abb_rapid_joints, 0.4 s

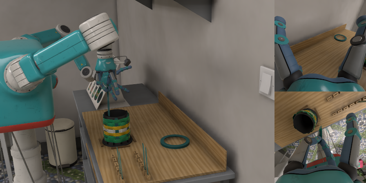R joints 110 68 -88 128 -67 79 67, 336 -191 1094, 1 0 -100, -98 -21 -1, 0, tips 0 -5 123, 81 0 120, 0 5 123, -86 0 117. L joints 83 65 -113 118 -58 -40 -80, 511 141 1012, 70 -70 -14, -43 -57 70, 126, tips 0 94 109, 92 0 111, 0 -94 110, -95 0 109. Torso joints 474. Base. Camera -1 -1533 1492, 31 91 -29, 94 -34 -4
T_ROB_R: MoveAbsJ [110.0,67.8,-88.0,128.2,-67.3,78.6,66.8], vmax, fine, tool0;
T_ROB_R: g_MoveTo 0.0;
T_ROB_R: Set_thumb [0.0,-5.3,123.1];
T_ROB_R: Set_index [80.7,0.0,119.5];
T_ROB_R: Set_middle [0.0,5.3,123.0];
T_ROB_R: Set_ring [-86.4,0.0,116.6];
T_ROB_L: MoveAbsJ [83.1,64.9,-113.4,118.3,-58.0,-39.8,-79.8], vmax, fine, tool0;
T_ROB_L: g_MoveTo 126.1;
T_ROB_L: Set_thumb [0.0,93.8,108.7];
T_ROB_L: Set_index [92.1,0.0,110.5];
T_ROB_L: Set_middle [0.0,-93.7,109.5];
T_ROB_L: Set_ring [-94.6,0.0,109.0];
Set_torso [474.5];
Set_base [0.0,0.0,0.0];

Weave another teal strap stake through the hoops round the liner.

T_ROB_R: MoveAbsJ [110.8,58.1,-86.4,127.4,-67.6,76.4,72.3], vmax, fine, tool0;
T_ROB_R: Set_thumb [0.0,0.7,120.4];
T_ROB_R: Set_index [79.0,0.0,120.4];
T_ROB_R: Set_middle [0.0,-2.9,117.8];
T_ROB_R: Set_ring [-86.4,0.0,116.7];
T_ROB_L: MoveAbsJ [83.2,64.9,-113.5,118.3,-57.9,-39.8,-79.9], vmax, fine, tool0;
T_ROB_L: Set_thumb [0.0,93.3,108.8];
T_ROB_L: Set_index [93.8,0.0,109.2];
T_ROB_L: Set_middle [0.0,-94.0,109.2];
T_ROB_L: Set_ring [-94.0,0.0,109.0];
